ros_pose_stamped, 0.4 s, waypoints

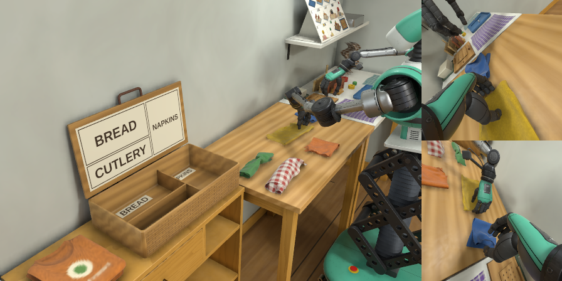R 459 -289 944, 2 1 -100, 70 71 2, 31, tips 15 24 124, 21 69 126, 4 70 125, -12 70 121, -27 72 109. L 517 -104 815, 0 2 -100, 11 99 2, 46, tips 15 -16 124, 21 -77 125, 4 -77 125, -12 -78 122, -27 -80 109. Base. Camera -218 1688 1712, 53 -71 -46, -80 -59 0
right_pose: {position: {x: 0.4588, y: -0.2888, z: 0.9444}, orientation: {x: 0.378, y: 0.926, z: 0.006, w: 0.007}}
right_gripper: {position: 0.0306}
right_thumb: {thumb_x: 0.0148, thumb_y: 0.0238, thumb_z: 0.1242}
right_index: {index_x: 0.0208, index_y: 0.0694, index_z: 0.1258}
right_middle: {middle_x: 0.0037, middle_y: 0.0695, middle_z: 0.1255}
right_ring: {ring_x: -0.0123, ring_y: 0.0699, ring_z: 0.1215}
right_little: {little_x: -0.0272, little_y: 0.0716, little_z: 0.1092}
left_pose: {position: {x: 0.5173, y: -0.1038, z: 0.8149}, orientation: {x: -0.053, y: -0.999, z: -0.010, w: 0.001}}
left_gripper: {position: 0.0464}
left_thumb: {thumb_x: 0.0150, thumb_y: -0.0156, thumb_z: 0.1240}
left_index: {index_x: 0.0209, index_y: -0.0766, index_z: 0.1251}
left_middle: {middle_x: 0.0040, middle_y: -0.0774, middle_z: 0.1250}
left_ring: {ring_x: -0.0123, ring_y: -0.0782, ring_z: 0.1217}
left_little: {little_x: -0.0272, little_y: -0.0801, little_z: 0.1092}
base: {forward: 0.0000, left: 0.0000, turn_left: 0.000}

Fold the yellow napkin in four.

right_pose: {position: {x: 0.4595, y: -0.2891, z: 0.9442}, orientation: {x: 0.378, y: 0.926, z: 0.006, w: 0.007}}
right_gripper: {position: 0.0305}
right_thumb: {thumb_x: 0.0147, thumb_y: 0.0236, thumb_z: 0.1242}
right_index: {index_x: 0.0208, index_y: 0.0696, index_z: 0.1258}
right_middle: {middle_x: 0.0037, middle_y: 0.0697, middle_z: 0.1255}
right_little: {little_x: -0.0271, little_y: 0.0716, little_z: 0.1092}
left_pose: {position: {x: 0.5179, y: -0.0994, z: 0.8115}, orientation: {x: -0.053, y: -0.999, z: -0.015, w: 0.001}}
left_gripper: {position: 0.0354}
left_thumb: {thumb_x: 0.0151, thumb_y: -0.0220, thumb_z: 0.1240}
left_index: {index_x: 0.0209, index_y: -0.0726, index_z: 0.1251}
left_middle: {middle_x: 0.0040, middle_y: -0.0715, middle_z: 0.1250}
left_ring: {ring_x: -0.0122, ring_y: -0.0705, ring_z: 0.1217}
left_little: {little_x: -0.0272, little_y: -0.0722, little_z: 0.1092}
